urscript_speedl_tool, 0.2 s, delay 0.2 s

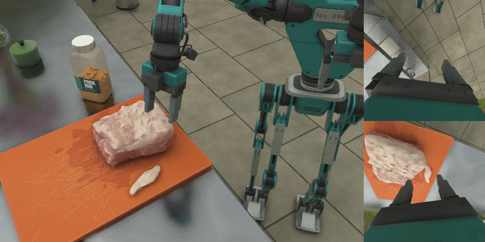R -74 559 628, -14 98 -16, 84 3 -54, 62. L 356 495 626, 0 100 0, 96 0 -26, 94. Camera 1643, -3 69 73, 100 4 0

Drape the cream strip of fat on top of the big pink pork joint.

speedl(in_tool([-0.083, 0.023, 0.202, 0.07, -0.20, 0.34]), a=5) # right
rq_move(87) # right
speedl(in_tool([0.000, 0.000, 0.000, 0.00, 0.00, 0.00]), a=5) # left
rq_move(0) # left
